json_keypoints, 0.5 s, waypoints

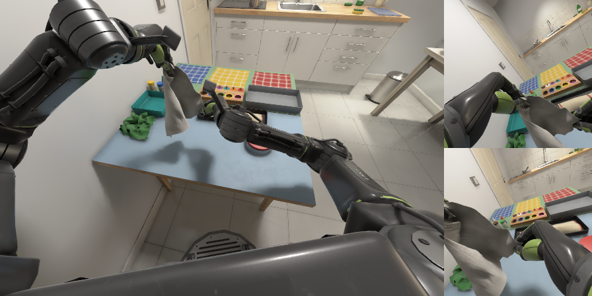R 530 1 180, 49 68 -54, 82 -57 3, 0, tips 14 47 123, 22 53 126, 4 44 124, -13 47 121, -27 49 109. L 553 80 330, 48 -13 -87, -86 14 -50, 0, tips 14 -42 124, 22 -53 126, 5 -50 125, -13 -47 122, -28 -49 110. Base. Camera 97 -10 517, 60 -9 -79, -14 -99 0
{"right": {"points": [471.0, -80.5, 245.7, 522.1, 6.6, 180.1, 538.5, -4.8, 180.8], "thumb": [14.2, 47.4, 123.0], "index": [21.8, 52.9, 126.3], "middle": [4.0, 44.5, 123.9], "ring": [-12.9, 46.7, 121.2], "little": [-27.4, 48.7, 109.1]}, "left": {"points": [495.3, 95.6, 433.6, 544.6, 81.4, 324.7, 561.7, 78.5, 334.7], "thumb": [14.2, -41.7, 124.5], "index": [21.9, -52.6, 126.4], "middle": [4.9, -50.4, 125.0], "ring": [-12.5, -46.9, 121.7], "little": [-27.7, -49.1, 109.6]}, "base": [0.0, 0.0, 0.000]}

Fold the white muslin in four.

{"right": {"points": [460.7, -87.8, 278.8, 504.6, -6.7, 201.3, 521.7, -17.0, 202.8], "thumb": [20.5, 83.1, 99.8], "index": [18.7, 27.6, 114.1], "middle": [5.0, 35.7, 118.5], "ring": [-12.8, 46.6, 121.1], "little": [-27.0, 49.0, 109.0]}, "left": {"points": [500.1, 120.9, 431.0, 538.6, 99.4, 319.0, 556.3, 95.3, 327.7], "thumb": [20.6, -82.6, 99.3], "index": [18.2, -25.7, 113.2], "middle": [5.1, -39.0, 118.7], "ring": [-12.5, -46.8, 121.7], "little": [-27.6, -49.5, 109.5]}}
